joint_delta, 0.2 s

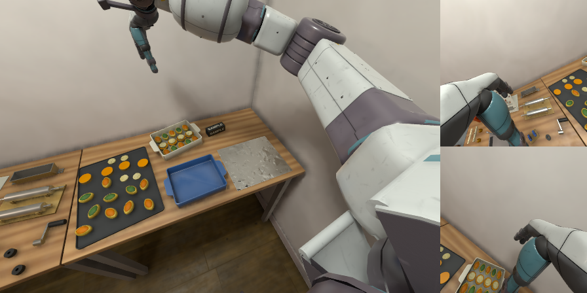R joints 101 37 -73 91 -120 84 -129, 820 -136 1272, 0 0 -100, 100 0 0, 119, tips 21 -14 152, 30 130 154, 6 130 155. L joints 45 76 -6 107 74 -86 18, 602 545 1281, 0 0 -100, -100 0 0, 119, tips 21 13 152, 30 -130 154, 6 -130 154. Torso joints 547. Base. Head -30 48. Camera 125 -41 1525, 58 -33 -74, -49 -87 0

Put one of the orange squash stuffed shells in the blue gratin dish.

R502500500503500502502500 L494504506500504503499500 B497514477
